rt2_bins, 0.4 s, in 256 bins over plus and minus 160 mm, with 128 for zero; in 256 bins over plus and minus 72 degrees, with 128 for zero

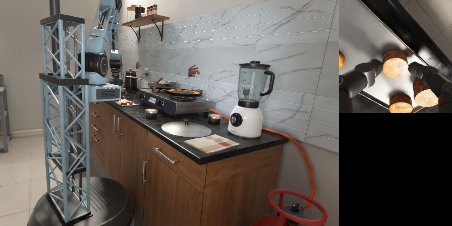R 430 382 856, 8 6 -99, -51 86 1, 40, tips 0 -32 175, 30 114 165, 0 31 177, -30 114 165. Base. Camera -464 -1168 1157, 68 69 -23, 72 -69 7

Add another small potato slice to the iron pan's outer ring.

0 117 119 158 128 128 129 213 128 128 128 128 121 131 128 127 128 128 123 131 128 128 128
